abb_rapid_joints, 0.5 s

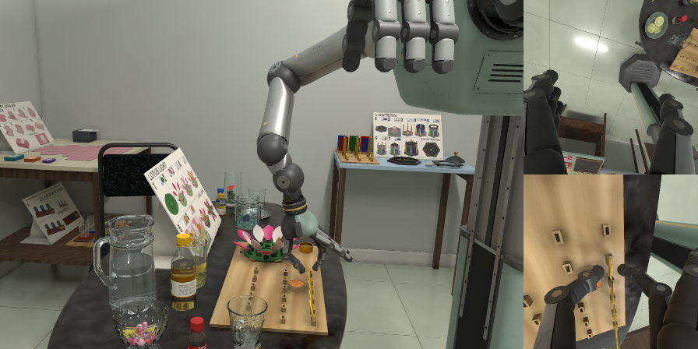R joints 61 44 -114 108 -57 -18 -19, 266 -210 58, -25 5 -97, -94 20 26, 17, tips 0 -18 145, 23 99 132, 0 16 147, -23 102 129. L joints 4 133 5 124 -69 40 -138, 376 414 550, 0 0 -100, 0 -100 0, 126, tips 0 76 145, 23 -74 147, 0 -74 147, -23 -74 147. Torso joints 882. Base. Camera 537 823 530, -14 -97 -22, -99 13 3
T_ROB_R: MoveAbsJ [60.9,44.3,-114.3,107.7,-56.9,-18.5,-19.1], vmax, fine, tool0;
T_ROB_R: g_MoveTo 16.7;
T_ROB_R: Set_thumb [0.0,-17.9,145.1];
T_ROB_R: Set_index [23.0,99.3,132.1];
T_ROB_R: Set_middle [0.0,16.5,146.7];
T_ROB_R: Set_ring [-23.0,102.4,129.1];
T_ROB_L: MoveAbsJ [3.8,133.5,5.1,123.7,-69.1,40.1,-138.1], vmax, fine, tool0;
T_ROB_L: g_MoveTo 126.1;
T_ROB_L: Set_thumb [0.0,75.7,144.9];
T_ROB_L: Set_index [23.0,-74.1,146.5];
T_ROB_L: Set_middle [0.0,-74.1,146.5];
T_ROB_L: Set_ring [-23.0,-74.1,146.5];
Set_torso [882.1];
Set_base [0.0,0.0,0.0];

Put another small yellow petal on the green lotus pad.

T_ROB_R: MoveAbsJ [60.8,44.2,-114.2,107.7,-56.9,-18.6,-19.0], vmax, fine, tool0;
T_ROB_R: g_MoveTo 2.3;
T_ROB_R: Set_thumb [0.0,-10.1,145.1];
T_ROB_R: Set_index [23.0,102.8,128.5];
T_ROB_R: Set_middle [0.0,8.4,146.8];
T_ROB_R: Set_ring [-23.0,102.9,128.6];
Set_base [0.0,0.1,0.0];
